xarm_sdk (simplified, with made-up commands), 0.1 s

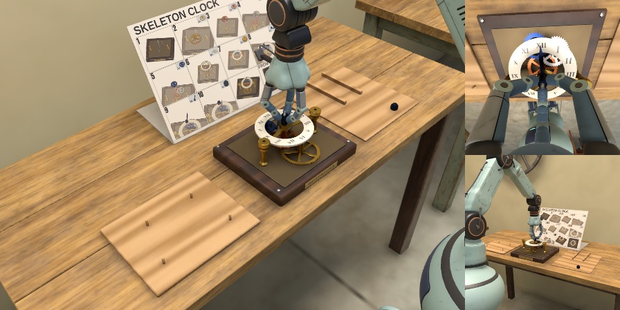R 442 -156 121, 1 0 -100, -74 -67 -1, 15, tips 0 -16 146, 14 7 146, -12 7 146. Base. Camera 60 620 758, 42 -62 -66, -84 -54 -3
arm.set_servo_cartesian([441.5, -155.7, 121.1, -179.6, -0.1, -47.8])
arm.set_gripper_position(88)
arm.move_thumb(0.0, -15.9, 146.0)
arm.move_index(14.4, 7.0, 146.3)
arm.move_middle(-12.1, 7.1, 146.0)
base.move(0.0, 0.0, 0.0)

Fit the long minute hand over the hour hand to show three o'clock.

arm.set_gripper_position(128)
arm.move_thumb(0.0, -18.9, 146.1)
arm.move_index(17.7, 8.5, 146.4)
arm.move_middle(-15.3, 8.6, 146.3)
